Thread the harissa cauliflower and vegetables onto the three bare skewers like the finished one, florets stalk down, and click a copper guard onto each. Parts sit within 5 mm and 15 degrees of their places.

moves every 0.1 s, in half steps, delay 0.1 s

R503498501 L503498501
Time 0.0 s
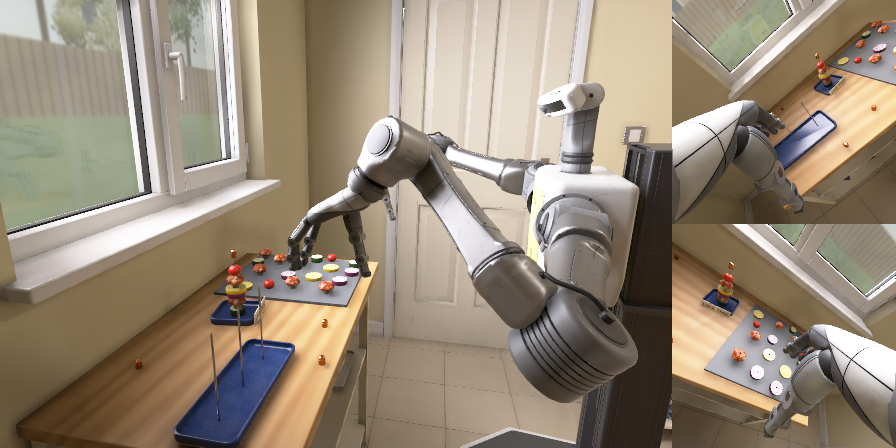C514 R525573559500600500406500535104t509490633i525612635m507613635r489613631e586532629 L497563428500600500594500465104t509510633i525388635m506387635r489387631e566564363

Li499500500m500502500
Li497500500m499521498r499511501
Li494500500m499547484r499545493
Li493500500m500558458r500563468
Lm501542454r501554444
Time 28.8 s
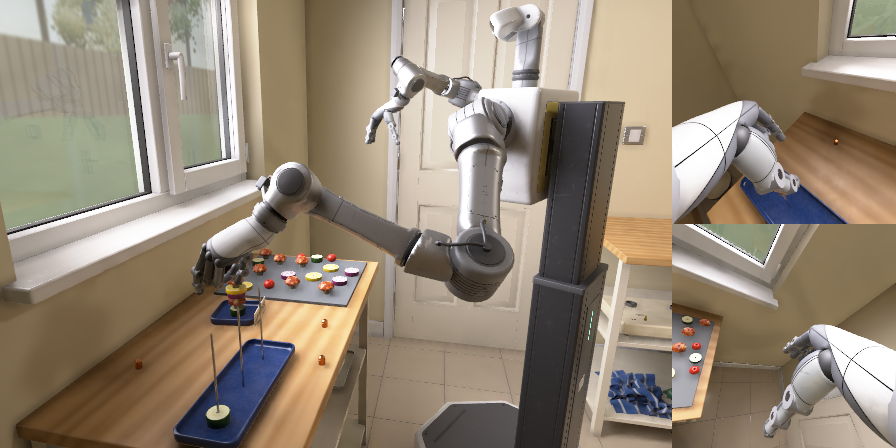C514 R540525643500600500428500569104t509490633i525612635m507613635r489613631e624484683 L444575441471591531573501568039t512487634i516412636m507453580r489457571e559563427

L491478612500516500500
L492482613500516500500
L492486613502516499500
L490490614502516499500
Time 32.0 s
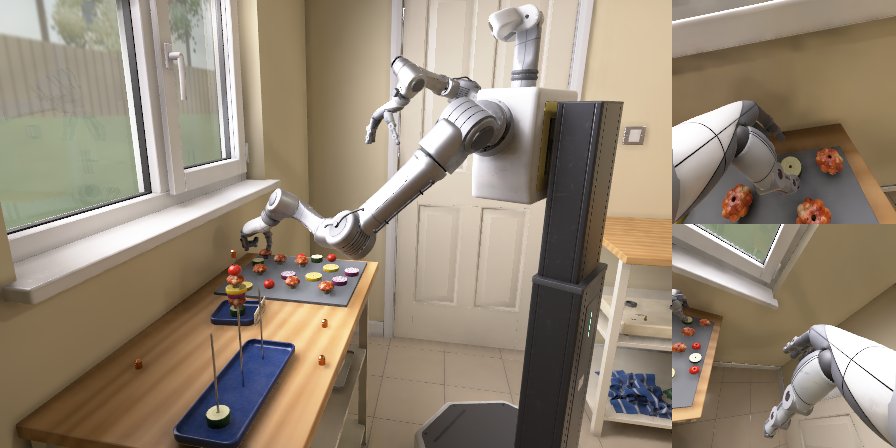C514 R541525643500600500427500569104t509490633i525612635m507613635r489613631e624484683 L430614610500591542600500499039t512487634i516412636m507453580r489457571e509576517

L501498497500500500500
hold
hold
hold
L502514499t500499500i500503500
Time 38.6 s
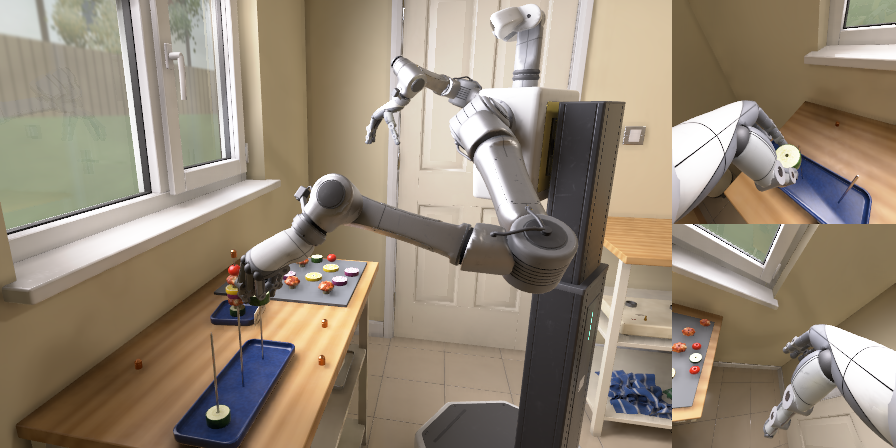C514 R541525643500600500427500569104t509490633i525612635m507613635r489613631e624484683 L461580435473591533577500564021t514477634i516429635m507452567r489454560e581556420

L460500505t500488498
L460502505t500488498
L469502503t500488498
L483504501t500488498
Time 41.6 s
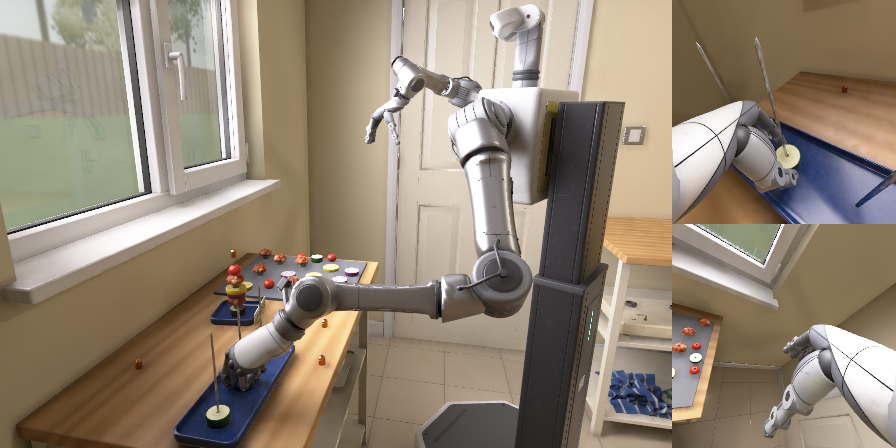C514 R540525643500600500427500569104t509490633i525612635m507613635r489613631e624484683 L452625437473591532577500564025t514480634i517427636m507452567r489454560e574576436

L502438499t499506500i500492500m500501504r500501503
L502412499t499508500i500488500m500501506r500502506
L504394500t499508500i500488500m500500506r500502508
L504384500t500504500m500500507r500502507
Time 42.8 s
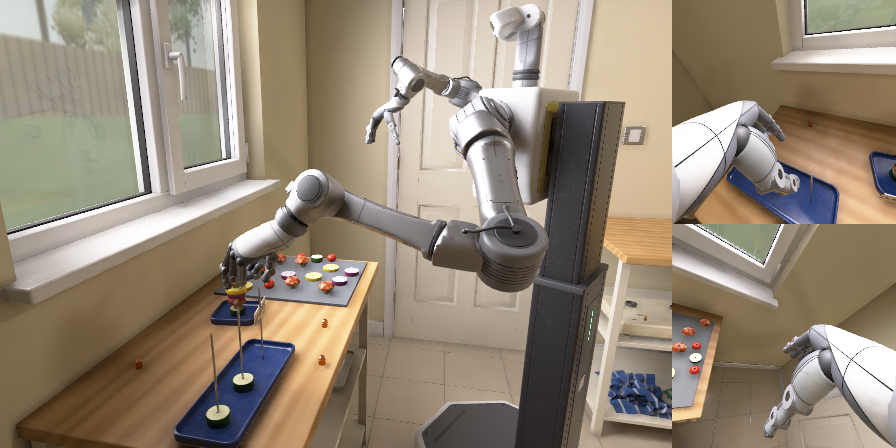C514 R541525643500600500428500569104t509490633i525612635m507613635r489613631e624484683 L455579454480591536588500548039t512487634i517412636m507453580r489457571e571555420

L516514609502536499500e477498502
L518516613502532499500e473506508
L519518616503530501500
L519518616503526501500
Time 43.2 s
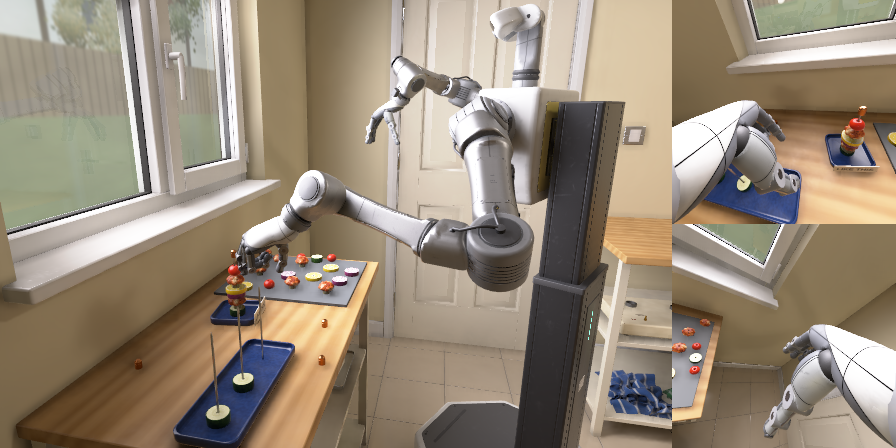C514 R540525643500600500428500569104t509490633i525612635m507613635r489613631e624484683 L458582477489591540597500526039t512487634i517412636m507453580r489457571e566555421

L517520615502524499500
L517522615500524500500
L518522614500522500500
L518522614501520502500
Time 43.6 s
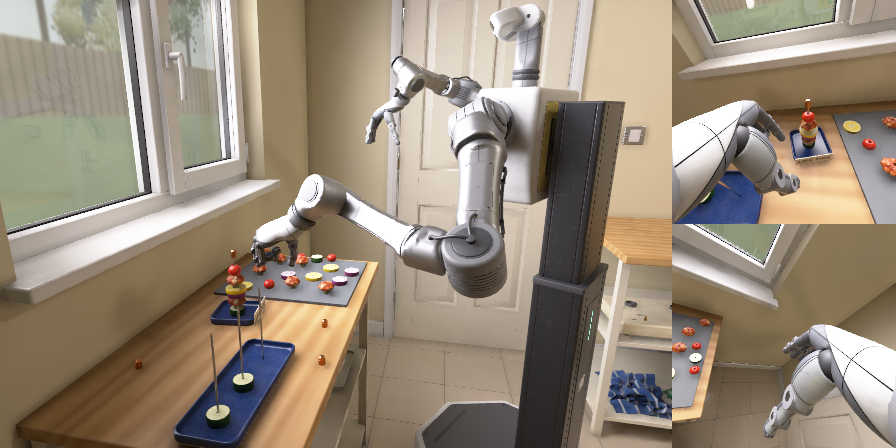C514 R540525643500600500428500569104t509490633i525612635m507613635r489613631e624484683 L462587500496591541600500509039t512487634i517412636m507453580r489457571e559561426

L518522614503522501500
L518524613502524499500
L518524613502526499500
L518524613500528500500
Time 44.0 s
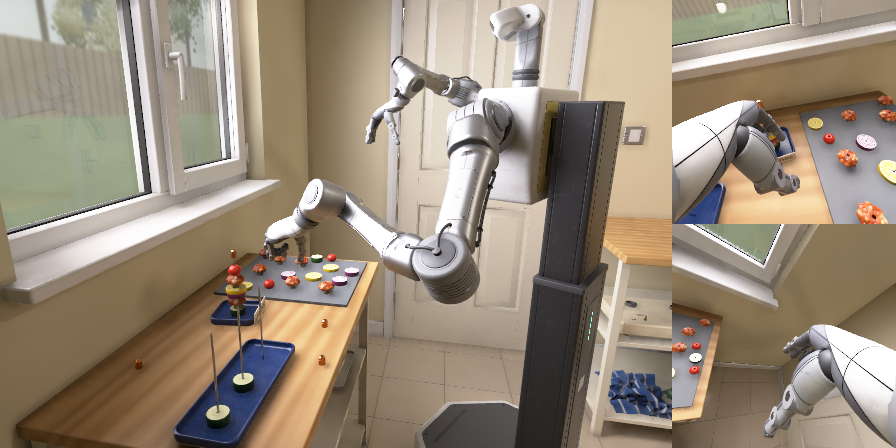C514 R541525643500600500428500569104t509490633i525612635m507613635r489613631e624484683 L466592524503591542600500494039t512487634i517412636m507453580r489457571e549568435

L518524613500528500500e440520551
L518522614500528500500
L518522614502528499500
L518522614502530499500
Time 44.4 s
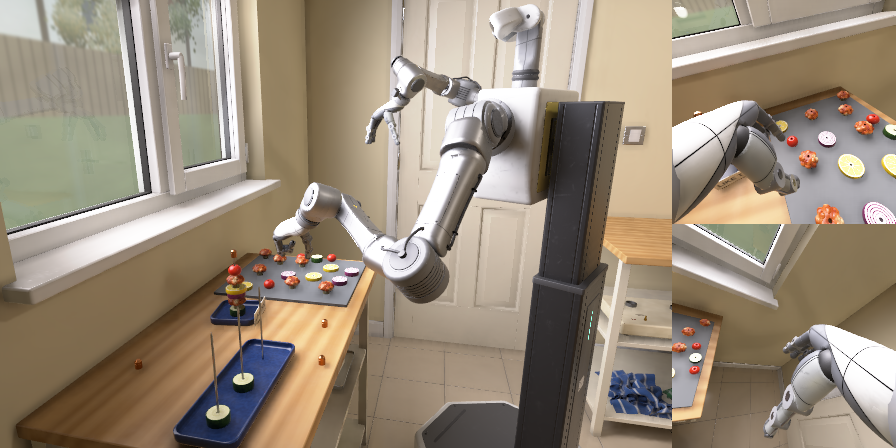C514 R540525643500600500428500569104t509490633i525612635m507613635r489613631e624484683 L470598547511591540597500474039t512487634i517412636m507453580r489457571e538572445

L516524613502530499500
L517524615503528501500
L517524615503528501500
L518524614500528500500
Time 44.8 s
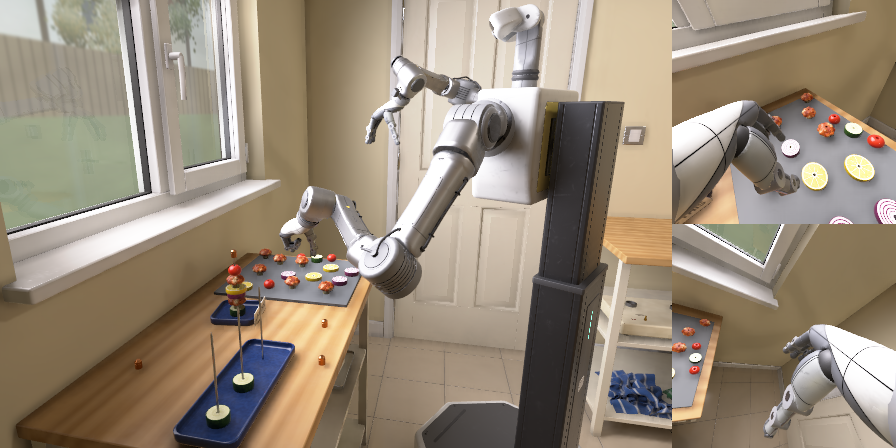C514 R540525643500600500428500569104t509490633i525612635m507613635r489613631e624484683 L473603570519591538589500455039t512487634i517412636m507453580r489457571e527577460

L518524614500530500500
L517524615500528500500
L517524615503528501500
L518522614503528501500
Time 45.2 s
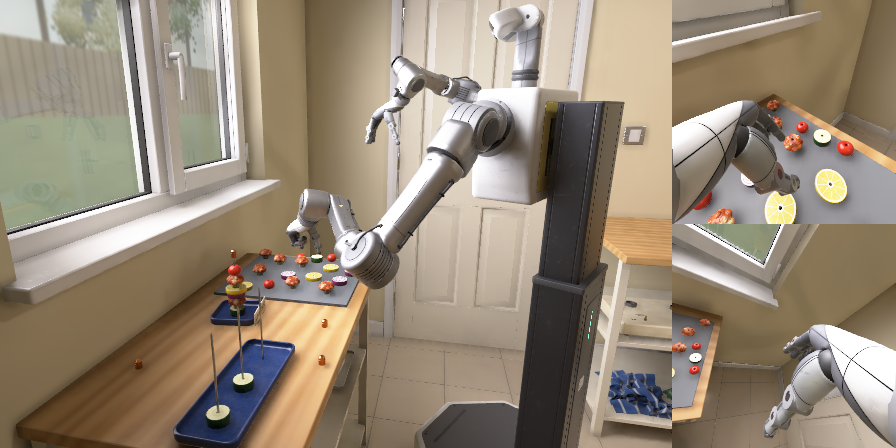C514 R541525643500600500428500569104t509490633i525612635m507613635r489613631e624484683 L477608594526591532578499438039t512487634i517412636m507453580r489457571e518579478

L518522608503526501500
L515518596500524500500
L510514572500516500500
L507508545502510499500
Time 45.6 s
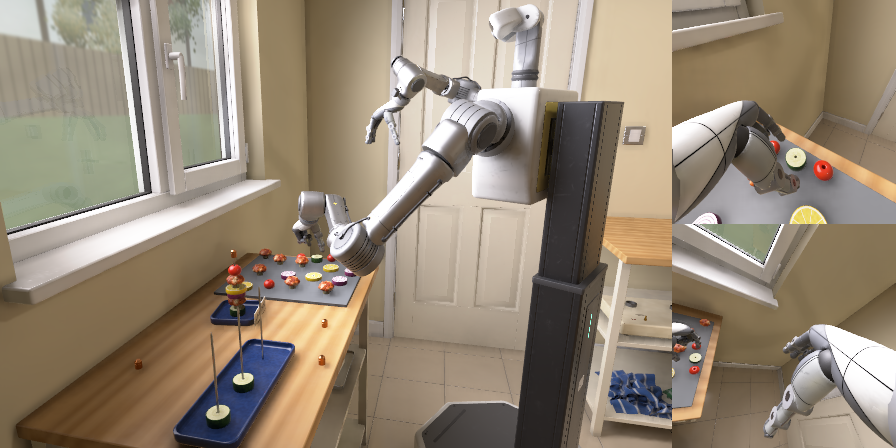C514 R541525643500600500428500569104t509490633i525612635m507613635r489613631e624484683 L480613614532591527566499425039t512487634i517412636m507453580r489457571e512579497

L505504520
hold
L502496499501500502500
hold
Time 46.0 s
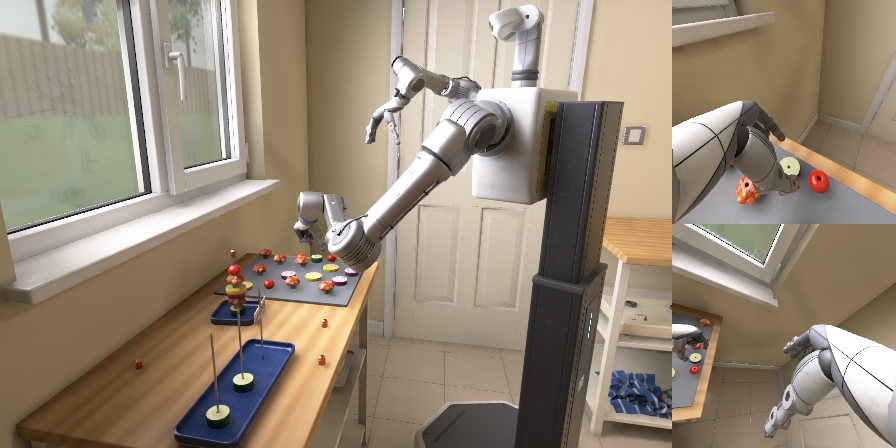C514 R541525643500600500427500569104t509490633i525612635m507613635r489613631e624484683 L481614618533591527564500423039t512487634i517412636m507453580r489457571e511578502

L502498499
hold
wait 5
L501498497
hold
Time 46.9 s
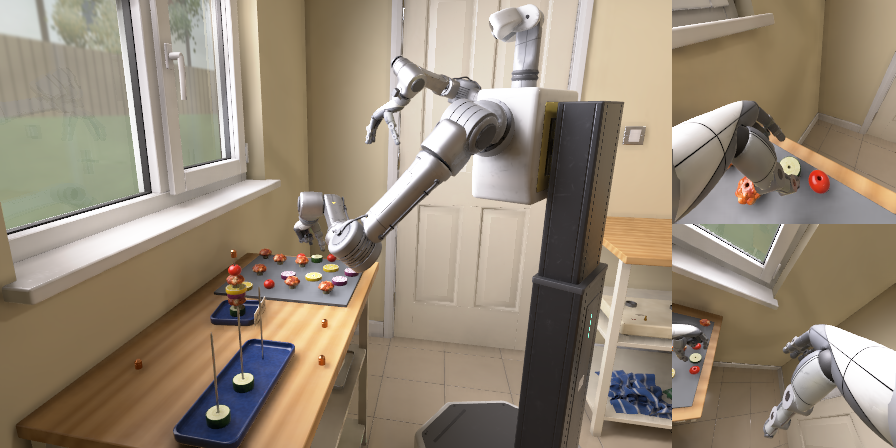C514 R541525643500600500427500569104t509490633i525612635m507613635r489613631e624484683 L481614618533591527563500423039t512487634i517412636m507453580r489457571e511578502

L502498499
hold
L502502499t500501500i500501500
L502516499t501498500i500504500
L502532499i500505500
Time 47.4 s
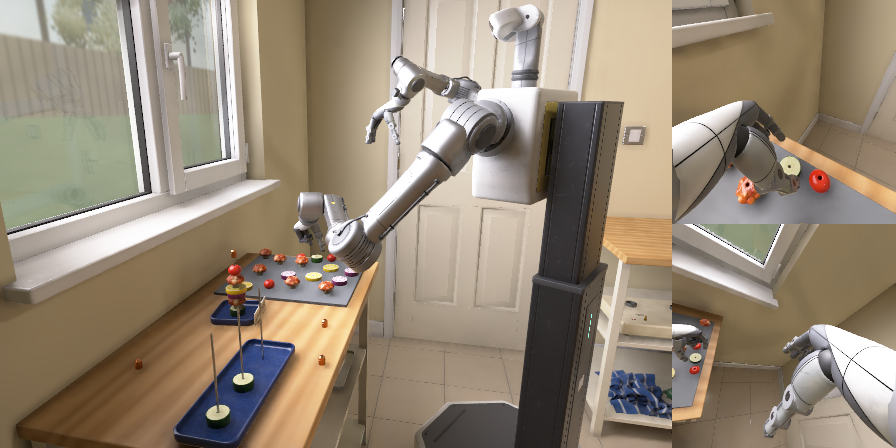C514 R541525643500600500427500569104t509490633i525612635m507613635r489613631e624484683 L481615618533591527563500423039t512487634i517412636m507453580r489457571e511578502

L502540499i500505500
L501542497t500498500i499505500
L504536498t500498500i499505500
L504526498t501498500i500506500
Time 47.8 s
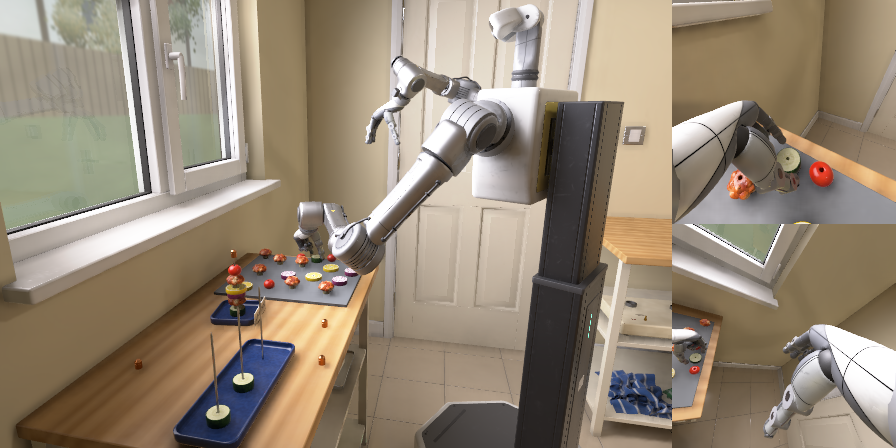C514 R541525643500600500427500569104t509490633i525612635m507613635r489613631e624484683 L481623618533591527563500423033t513485634i516419636m507453580r489457571e513580502

L502512499t500497500i500506500
Lt500496500i500507500
Lt501496500i500506500
Lt501495500i500507500
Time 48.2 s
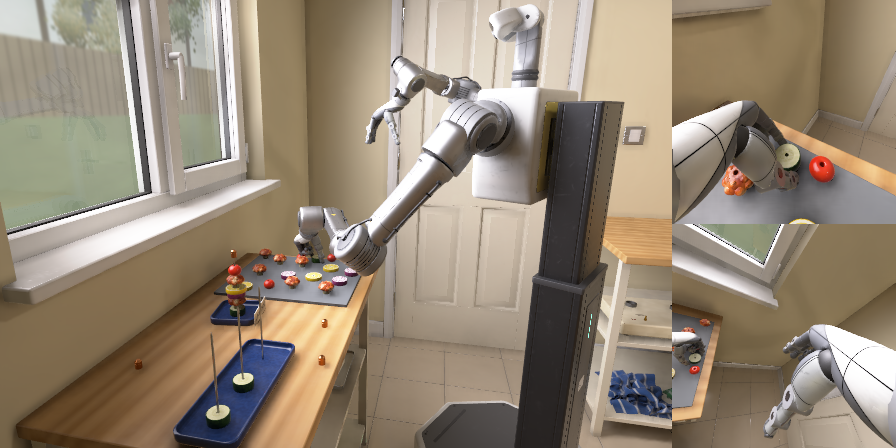C514 R541525643500600500427500569104t509490633i525612635m507613635r489613631e624484683 L481626618533591527563500423026t513482634i516426636m507453580r489457571e514581503

Lt501495500i501507500
Lt500497500i500504499
Lt500492499i501507498m500500498r500500498
Lt501489498i501510497m500500496r500500497
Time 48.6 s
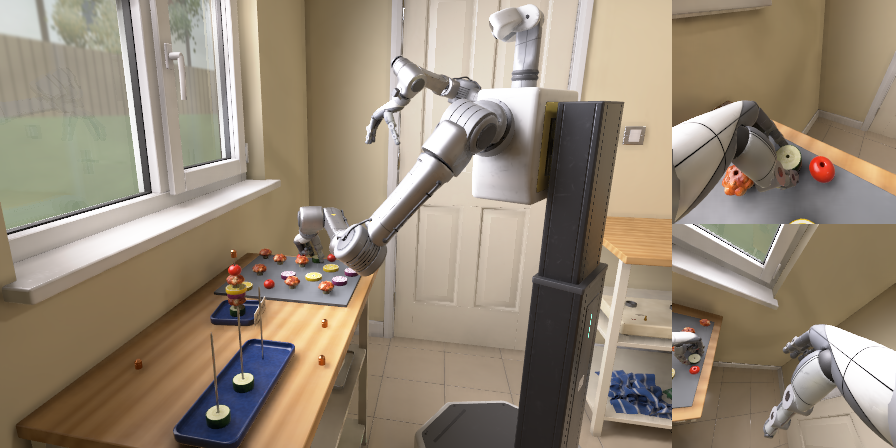C514 R541525643500600500427500569104t509490633i525612635m507613635r489613631e624484683 L481625618533591527563500423024t513481634i516429636m507453580r489457571e514581503

Lt501492499i501506498r500500497
L502496499t500495499i500505498m500500497r500500497
L502486499t500495499m500500497r500500497
L503470497t500495499i501505499m500500497r500499497
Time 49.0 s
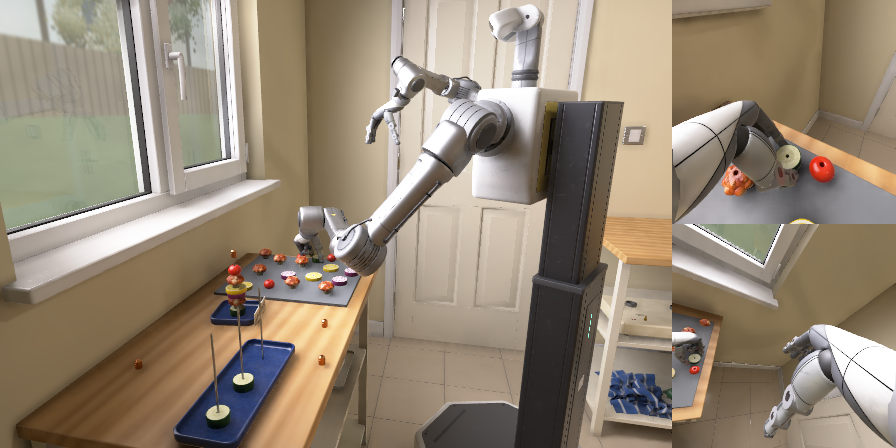C514 R541525643500600500427500569104t509490633i525612635m507613635r489613631e624484683 L481625618533591527563500423023t514480634i516429635m507453576r489457567e514581503

L501448487500496500500t500494499m500500497
L499432470500492500500
L498434437500486500500r500499499
L497444411500480500500t500493499i500507498m500500498r500499498
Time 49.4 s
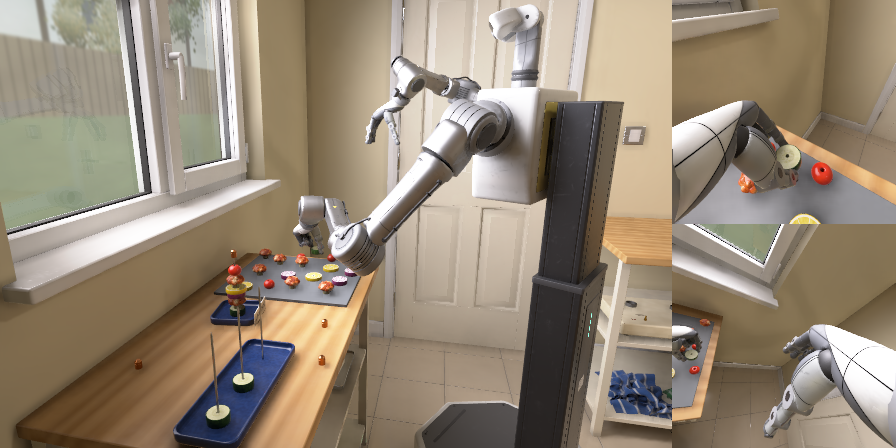C514 R541525643500600500427500569104t509490633i525612635m507613635r489613631e624484683 L480615614531591528566500425023t514480634i517429636m507452573r489456565e513580499

L496460392500476500500t500492499i500508498r500499498
L494468389499476498500t500491499i501509498m500500497r500499497
L496472388499476498500t501489499i502510498m500499497
L497472390499476498500t501488498i502511497r500499498
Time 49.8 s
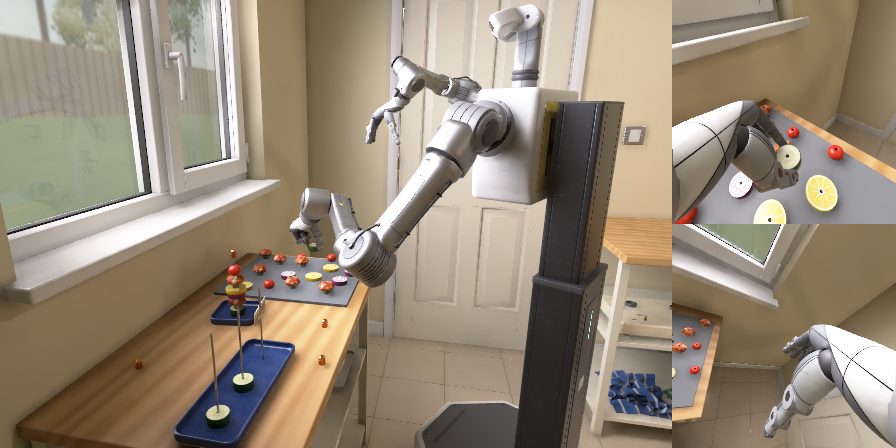C514 R541525643500600500427500569104t509490633i525612635m507613635r489613631e624484683 L479606593526591533578500437022t514479634i516430635m507452570r489454562e517579482

L496474388500474500500t501489498
L494474389500474500500t500489498m500500499
L496472388500474500500t500489498
L496472388497474499500t500489498
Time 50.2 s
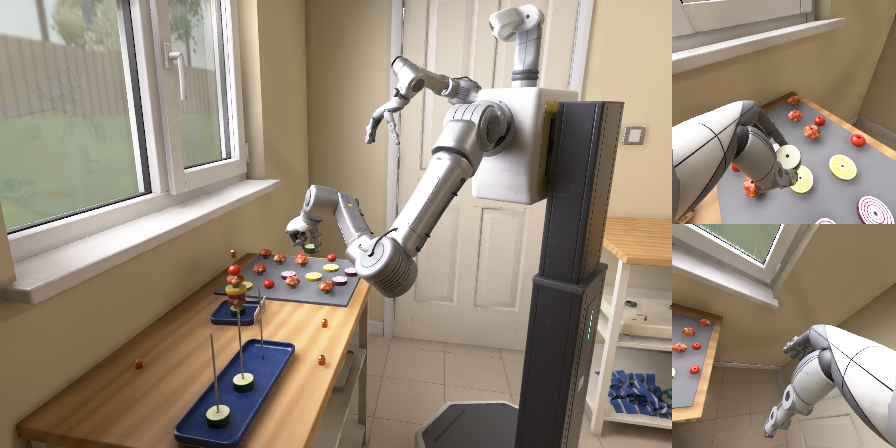C514 R541525643500600500427500569104t509490633i525612635m507613635r489613631e624484683 L477601571520590538588501452022t514479634i517430635m507452568r489454561e526578463

L496472388497474499500t500489498
L497474390499474498500t500489498
L497474390500474500500t501489498e551468429
L496472388498476501500t501489498e552466431
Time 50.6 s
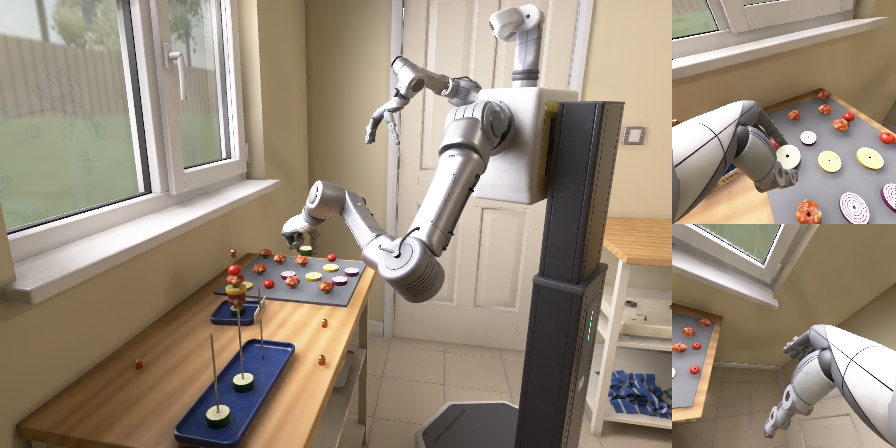C514 R540525643500600500427500569104t509490633i525612635m507613635r489613631e624484683 L475595549513590541595500469022t514479634i517430635m507452568r489454561e536573447

L496472388498478501500t501489498e555464436
L496474388500478500500t501489498e557464442
L497474390500478500500t501489498
L496474388499478498500t501489498
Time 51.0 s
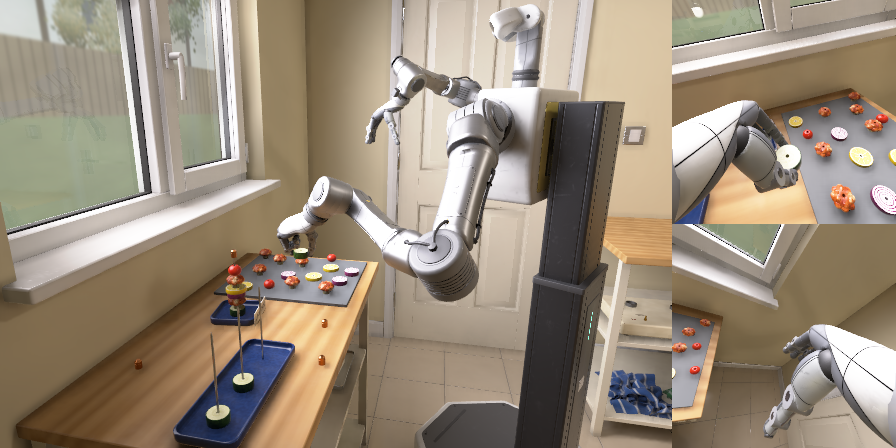C514 R541525643500600500427500569104t509490633i525612635m507613635r489613631e624484683 L473590526506590543599500485022t514479634i517430635m507452568r489454561e548566433

L496474388497478499500t501489498
L495476391498478501500t501489498
L497478390498478501500t501489498
L496478388498476501500t501489498r500500499
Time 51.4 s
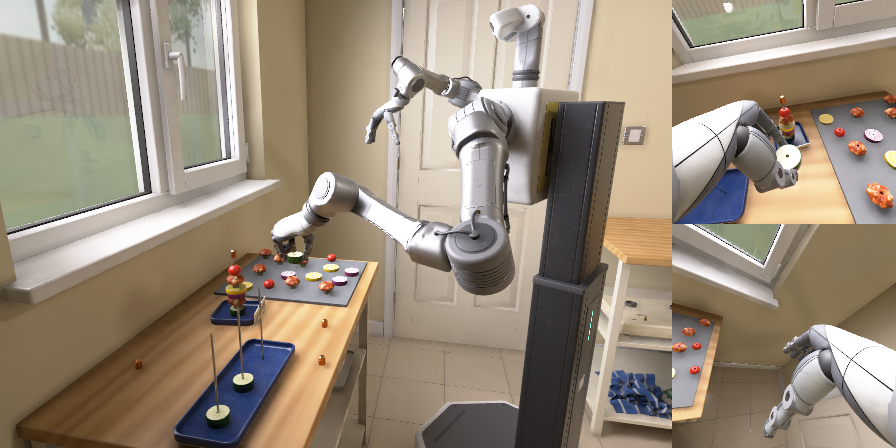C514 R541525643500600500427500569104t509490633i525612635m507613635r489613631e624484683 L471585504500590543600500500022t514479634i517430635m507452568r489454561e560558424

L496480388500474500500t501489498
L497482390500474500500t501489498
L496484388498472501500t501489498
L497486390498470501500t501489498
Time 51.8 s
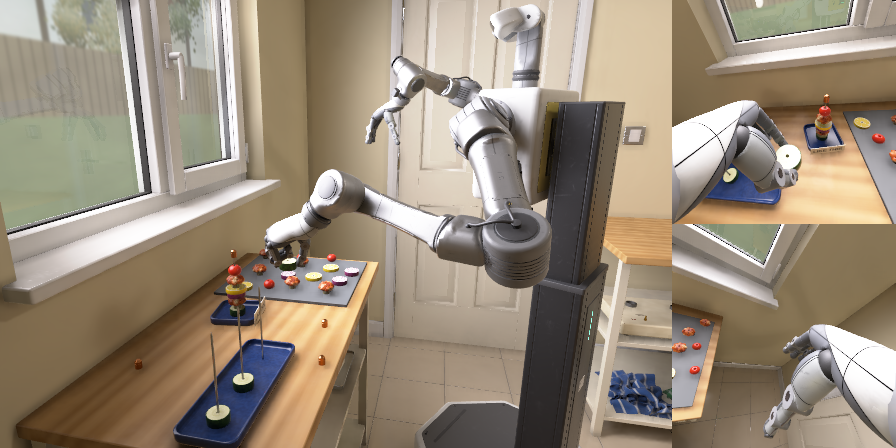C514 R541525643500600500427500569104t509490633i525612635m507613635r489613631e624484683 L470581481493590542598500517022t514479634i517430635m507452568r489454560e572553418

L497490396500470500500
L499494410500472500500
L499498435498478501500
L502500460498484501500
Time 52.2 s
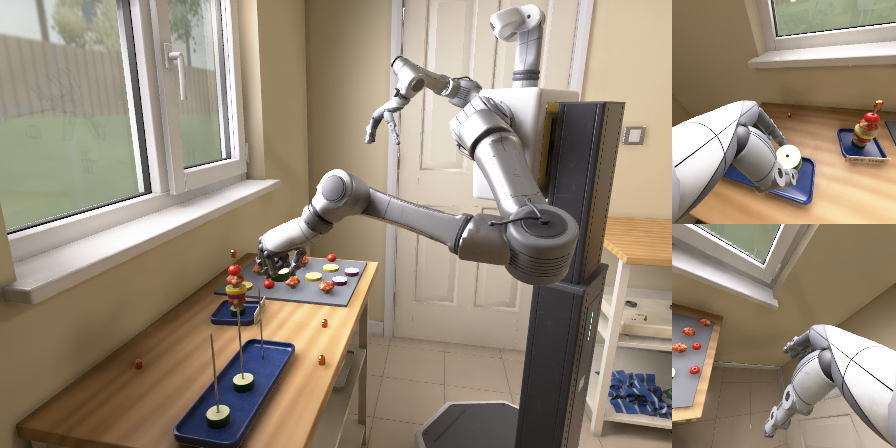C514 R541525643500600500427500569104t509490633i525612635m507613635r489613631e624484683 L468580461485590540593500537022t514479634i517430635m507452568r489454560e581551417

L501498482
L502498495t501492499i501507498
Lt500495500i500504499m500500501r500500501
Lm500500502r500501503
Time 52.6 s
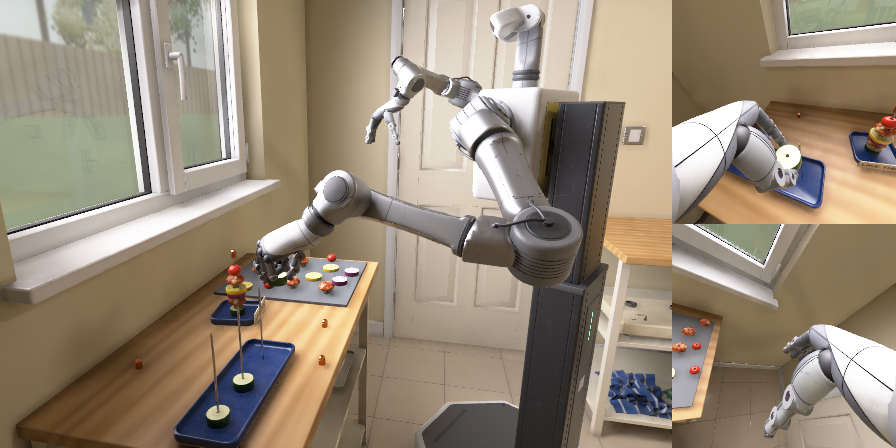C514 R540525643500600500428500569104t509490633i525612635m507613635r489613631e624484683 L468580457482591539591500541022t514479634i517430635m507452568r489454560e583552417

Lm500501503
Lr500501503
hold
hold
hold
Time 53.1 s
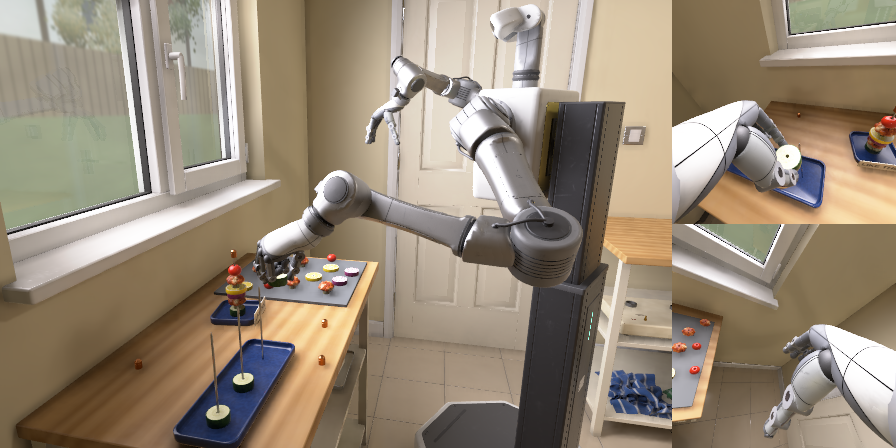C514 R541525643500600500427500569104t509490633i525612635m507613635r489613631e624484683 L468580457482591539591500541023t514480634i516429635m507453571r489455564e583552417

L495498502
L483498506
L470498511m500500502
L461500515e452500502
L463500515
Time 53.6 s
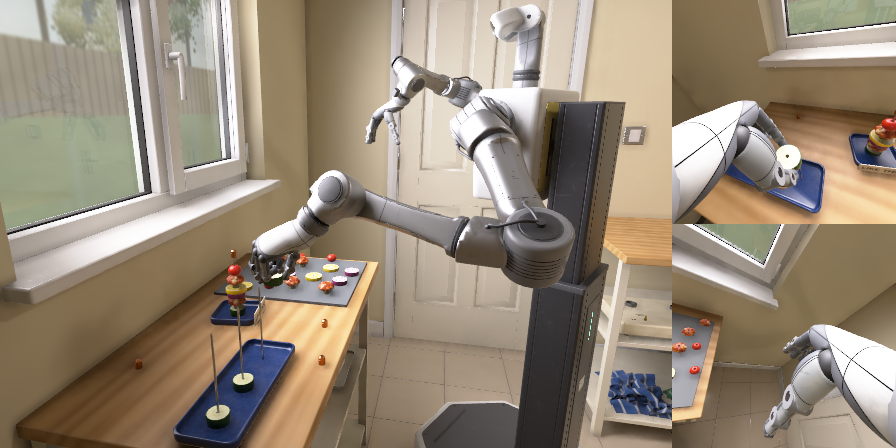C514 R541525643500600500428500569104t509490633i525612635m507613635r489613631e624484683 L464580458483591539591500541023t514480634i516429635m507453571r489455564e578553418

L468500512
L483504506
L495508502
L503514501
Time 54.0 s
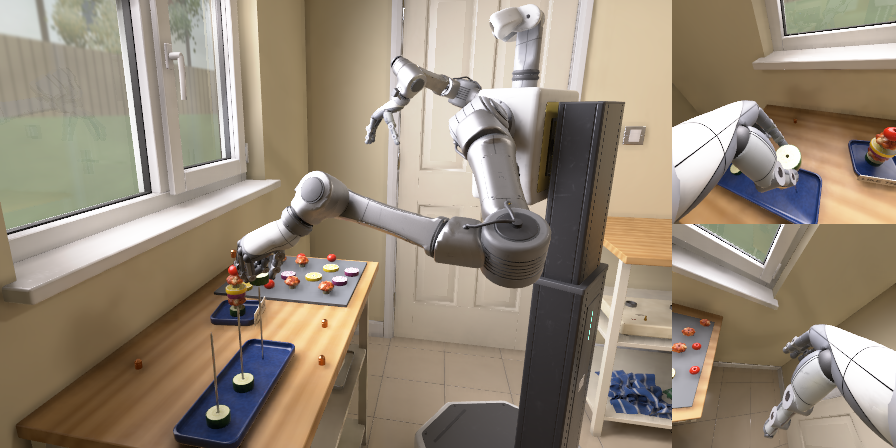C514 R540525643500600500427500569104t509490633i525612635m507613635r489613631e624484683 L457581461483591539591500541023t514480634i516429635m507453572r489455564e571553419

L504520500
L504536500
L502554499
L502576499
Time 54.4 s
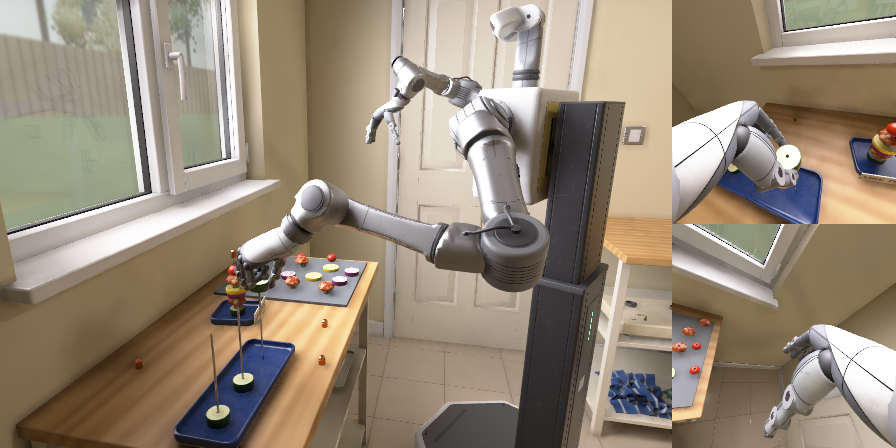C514 R541525643500600500428500569104t509490633i525612635m507613635r489613631e624484683 L457586461483591539591500541023t514480634i516429635m507453572r489455564e572556420

L503592501
L504606500
L504610500t501493499i501506499m499500499
L503600501t501492499i501507499r500500499e507544536
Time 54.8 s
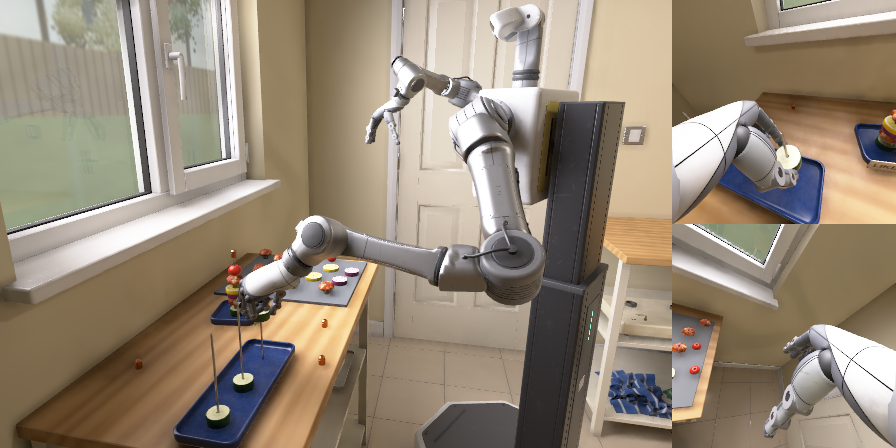C514 R540525643500600500427500569104t509490633i525612635m507613635r489613631e624484683 L457604461483591539591500541023t514480634i516429635m507453572r489455564e575565426

L503582501t501491498i501508498m500499498r500499498
L503558501t501490498i501510497m500499497
L504540498t501492499i501508498r500499498
L503522501t500493499i501507498
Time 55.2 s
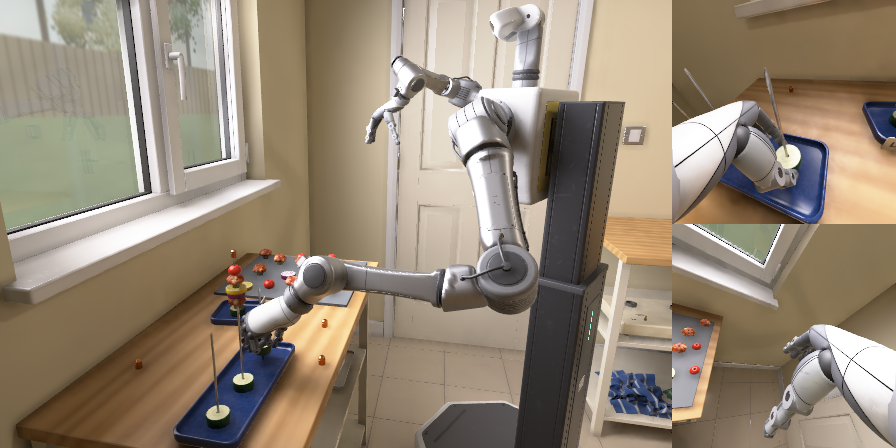C514 R540525643500600500427500569104t509490633i525612635m507613635r489613631e624484683 L457622461483591539591500541022t514479634i516429635m507452570r489454562e576573433

L504512498t500495499i500504499
L502502499t500495499m500500502r500501501
L502498499r500501502
Lt500495500i501505499m500500503
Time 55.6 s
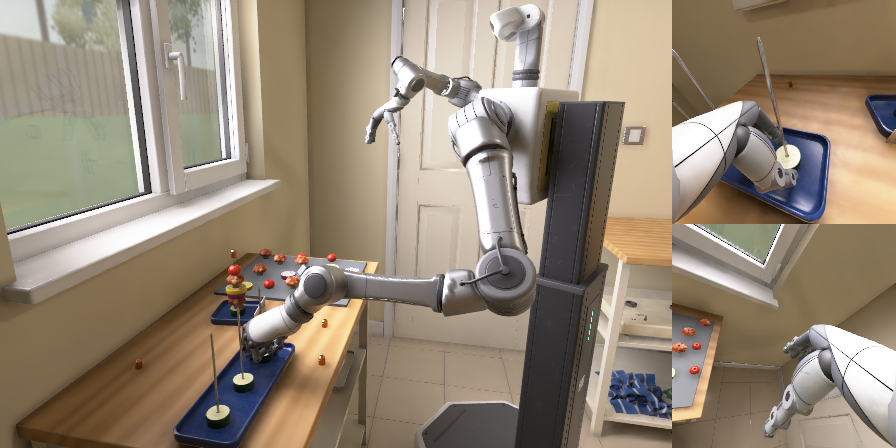C514 R541525643500600500427500569104t509490633i525612635m507613635r489613631e624484683 L457626461483591539591500541023t514479634i516429635m507452569r489454561e576575434

hold
hold
hold
L502498499t500497500i500503500
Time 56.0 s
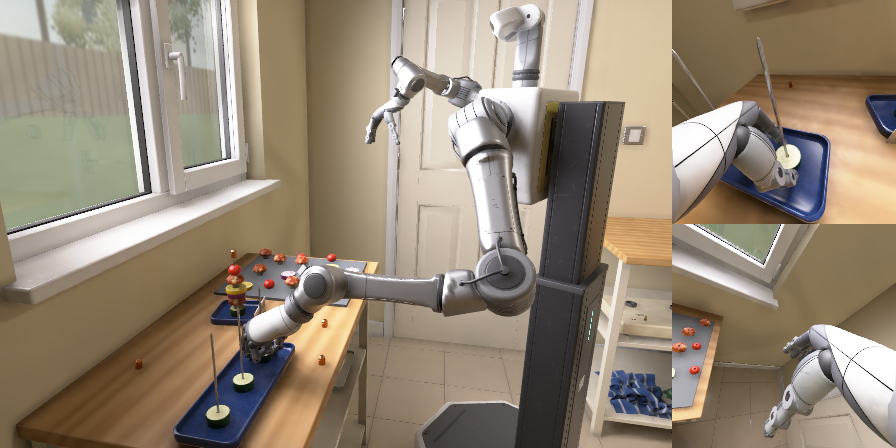C514 R541525643500600500427500569104t509490633i525612635m507613635r489613631e624484683 L457626461482591539591500541023t514480634i516429635m507452572r489455563e576575434

L502500499t500500499i499500500
L503498501t500501500i500499500
L503492501t500501500
L503480501t500501500i501499500
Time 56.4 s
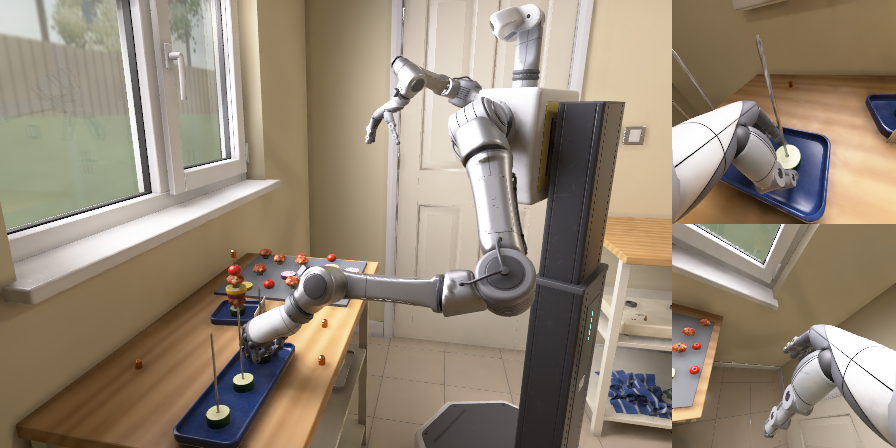C514 R540525643500600500427500569104t509490633i525612635m507613635r489613631e624484683 L457626461482591539591500541025t513481634i516427636m507452572r489455563e576575434

L502466499t500501500i500499500
L504440498t499504500i500495500
L504414498t499507500i500488500m500500502r500501504
L503394501t499509500i500486500r500501505
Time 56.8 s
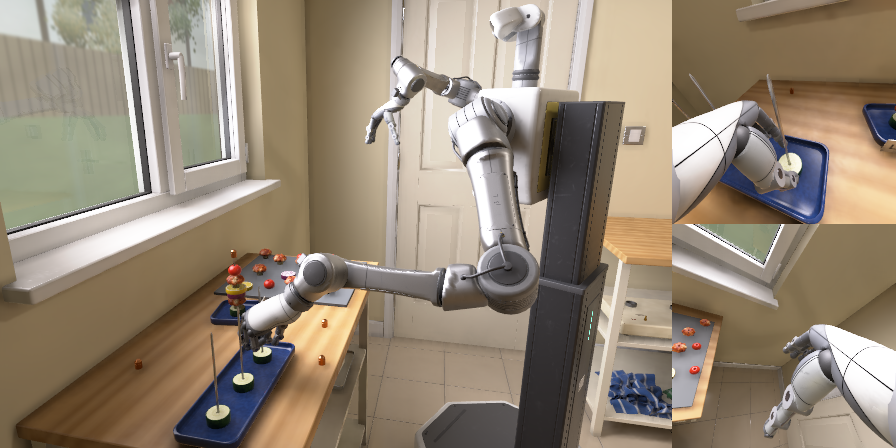C514 R540525643500600500427500569104t509490633i525612635m507613635r489613631e624484683 L457617461482591538591500541029t513483634i517424636m507452572r489455563e576572432

L503384501t499509500i500487500m500501506r500501506
L503380501t499505500r500501504e480438454
L502384505t500502500m500501505r500501503
L504406533500504500500t500499500
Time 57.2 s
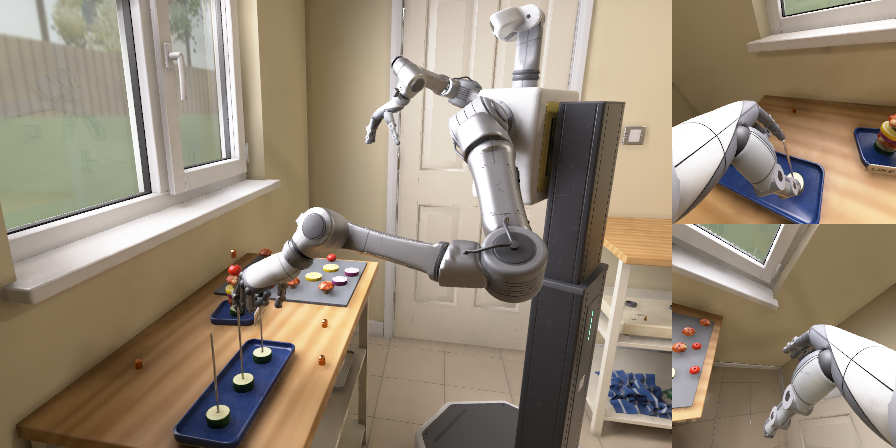C514 R541525643500600500427500569104t509490633i525612635m507613635r489613631e624484683 L457594461482591538591500541045t512493634i517409636m507453578r489456570e574562424

L505434566500508500500t501498500
L508472595500510500500r500500501
L510502610500510500500t500498500
L510520616502510499500
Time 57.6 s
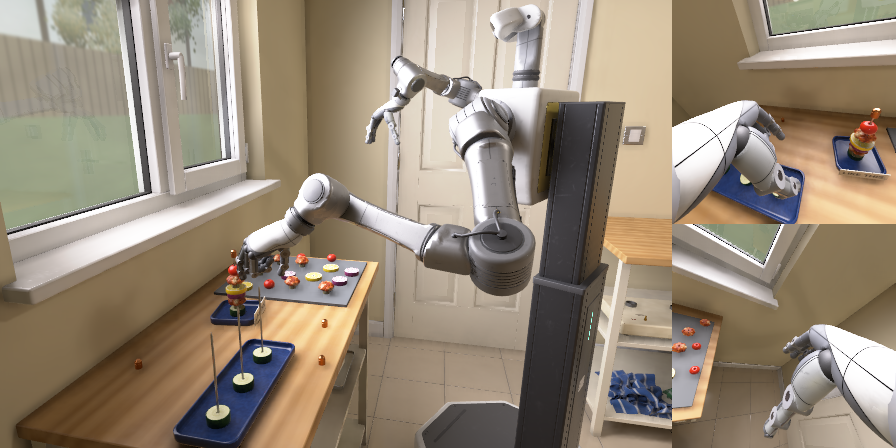C514 R541525643500600500428500569104t509490633i525612635m507613635r489613631e624484683 L458584475484591539593501537044t512491634i517409636m507453580r489457571e568558422

L510522614502510499500e453536537
L510522614500510500500
L511524613500510500500
L511524613502512499500
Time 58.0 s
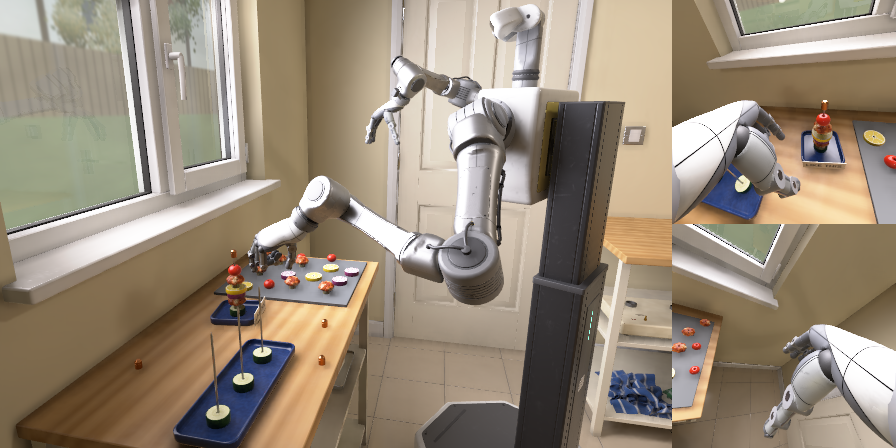C514 R540525643500600500427500569104t509490633i525612635m507613635r489613631e624484683 L460589499487591540595500531043t512490634i517409636m507453580r489457571e559566429

L510522614502512499500
L510522614500512500500
L510522614500510500500e450538564
L511524613502510499500e452536568
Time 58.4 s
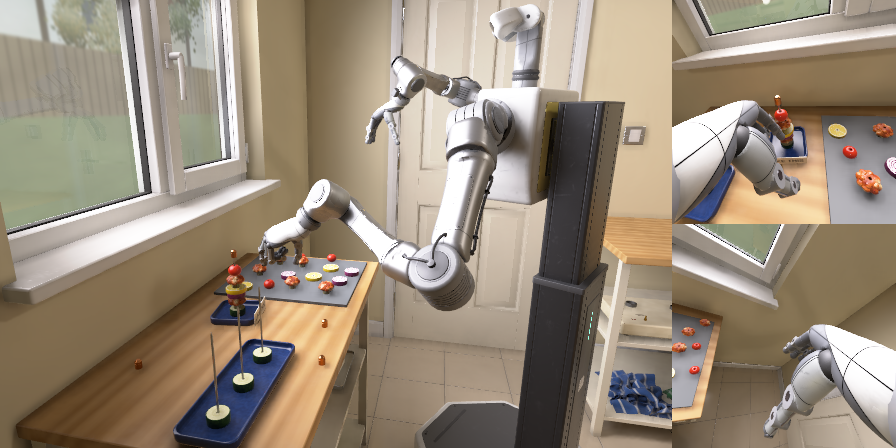C514 R540525643500600500428500569104t509490633i525612635m507613635r489613631e624484683 L462594522490591540597500523043t512490634i517409636m507453580r489457571e549575441

L511524613502510499500
L511522613500512500500
L510522614501512502500
L510522614501512502500
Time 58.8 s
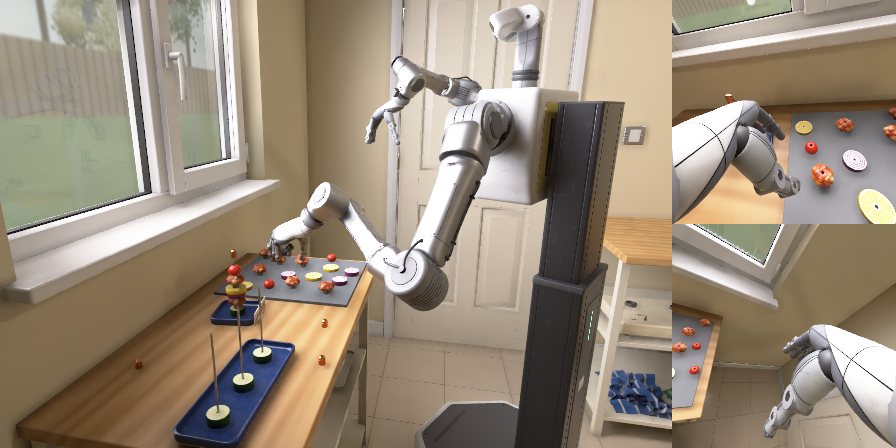C514 R540525643500600500428500569104t509490633i525612635m507613635r489613631e624484683 L464599545493591541599500516043t512490634i517409636m507453580r489457571e540582456

L510524614502510499500e466526585
L511522613502510499500e467520587
L511522613500510500500e471518587
L511524613500512500500e475516590
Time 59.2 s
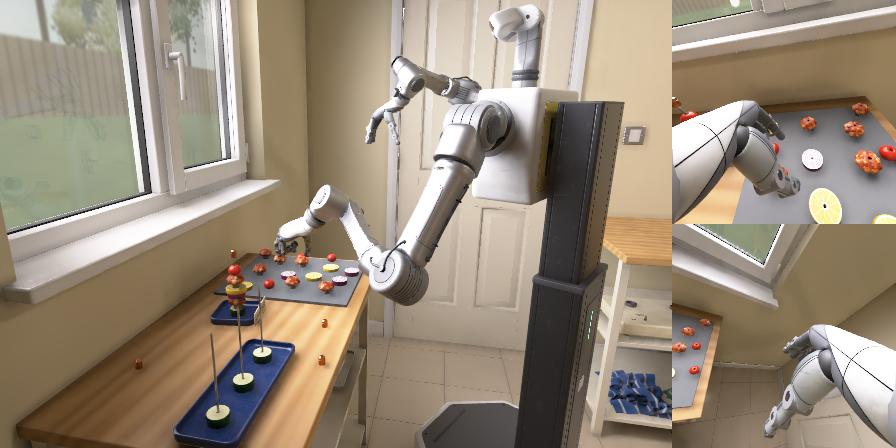C514 R541525643500600500428500569104t509490633i525612635m507613635r489613631e624484683 L466605569497591542600500509043t512490634i517409636m507453580r489457571e534588473

L511522611500510500500e478512589
L510520605503510501500
L507518593503508501500
L507514569500506500500
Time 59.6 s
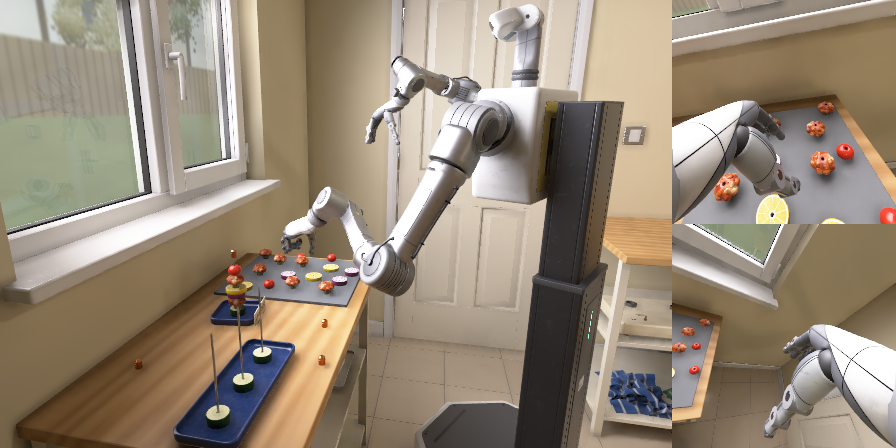C514 R541525643500600500428500569104t509490633i525612635m507613635r489613631e624484683 L468610591499591542600500502043t512490634i517409636m507453580r489457572e530590491

L506508543500504500500
L504502518
hold
hold
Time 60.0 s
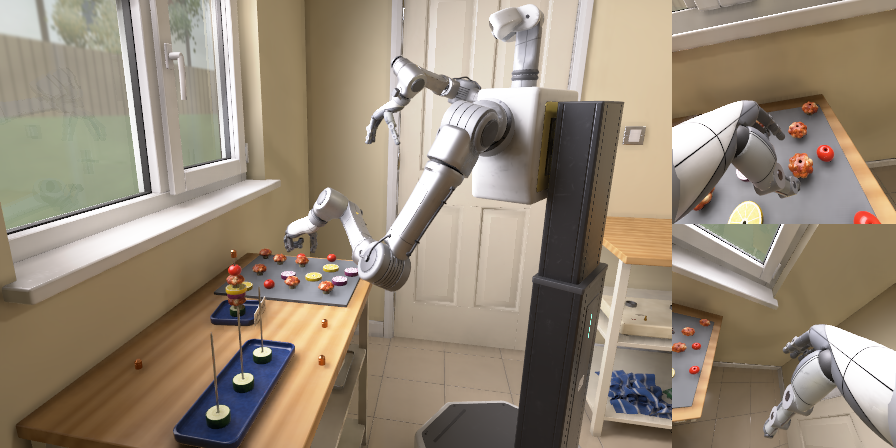C514 R541525643500600500427500569104t509490633i525612635m507613635r489613631e624484683 L469611599501591542600500499043t512490634i517409636m507453580r489457572e529591500

hold
hold
L501516506t500501500i500501500
L502532514t501497500i500504500
